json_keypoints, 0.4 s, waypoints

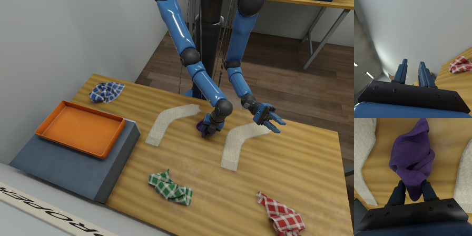R 540 175 48, 4 -22 -97, 0 98 -22, 42. L 532 459 236, 76 53 37, 51 -13 -85, 31. Base. Camera 1004 201 885, -50 -21 -84, -33 94 -4
{"right": {"points": [534.7, 201.2, 165.4, 539.9, 144.7, 55.2, 539.8, 205.0, 41.6]}, "left": {"points": [440.7, 394.7, 191.6, 544.8, 455.4, 214.7, 519.0, 461.9, 258.1]}, "base": [0.0, 0.0, 0.000]}

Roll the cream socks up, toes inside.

{"right": {"points": [532.1, 190.8, 211.0, 537.7, 132.1, 100.6, 537.7, 201.4, 86.5]}, "left": {"points": [440.7, 394.6, 191.6, 544.8, 455.2, 214.9, 518.9, 461.8, 258.1]}, "base": [0.1, -0.1, 0.000]}
